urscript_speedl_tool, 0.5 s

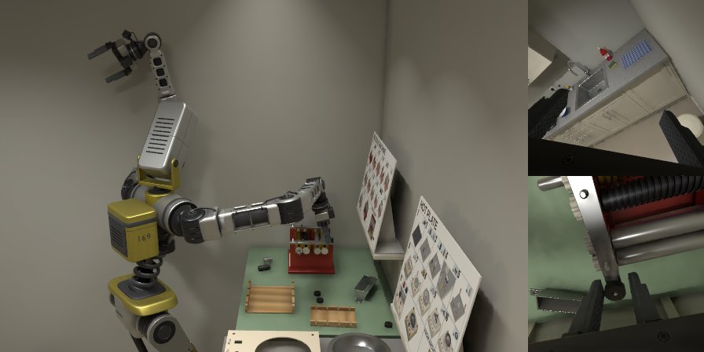R 227 806 1866, 24 97 -1, 4 0 100, 30. L -582 182 1951, -90 42 -10, 28 75 60, 110. Base. Camera 1806, 0 29 96, 100 1 0

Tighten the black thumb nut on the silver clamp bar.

speedl(in_tool([-0.012, -0.007, 0.003, 0.00, 0.00, 0.00]), a=5) # right
rq_move(254) # right
speedl(in_tool([0.000, 0.000, 0.000, 0.00, 0.00, 0.00]), a=5) # left
rq_move(0) # left
set_base([0.000, 0.000, 0.000])
